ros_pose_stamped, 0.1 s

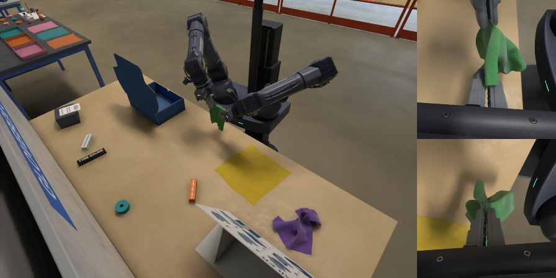R 389 18 976, -16 23 -96, -95 -30 9, 3. L 391 96 948, -8 -72 -69, -99 11 0, 4. Base. Camera 1095 649 1675, -52 -49 -70, -64 77 -6
right_pose: {position: {x: 0.3886, y: 0.0180, z: 0.9759}, orientation: {x: -0.796, y: 0.588, z: 0.135, w: 0.045}}
right_gripper: {position: 0.0025}
left_pose: {position: {x: 0.3906, y: 0.0964, z: 0.9475}, orientation: {x: 0.614, y: -0.683, z: 0.263, w: 0.297}}
left_gripper: {position: 0.0036}
base: {forward: 0.0000, left: 0.0000, turn_left: 0.000}

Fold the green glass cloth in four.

right_pose: {position: {x: 0.3858, y: 0.0156, z: 0.9755}, orientation: {x: -0.762, y: 0.637, z: 0.109, w: 0.048}}
right_gripper: {position: 0.0000}
left_pose: {position: {x: 0.3908, y: 0.0987, z: 0.9482}, orientation: {x: 0.619, y: -0.688, z: 0.251, w: 0.284}}
left_gripper: {position: 0.0058}
base: {forward: 0.0000, left: 0.0001, turn_left: 0.000}
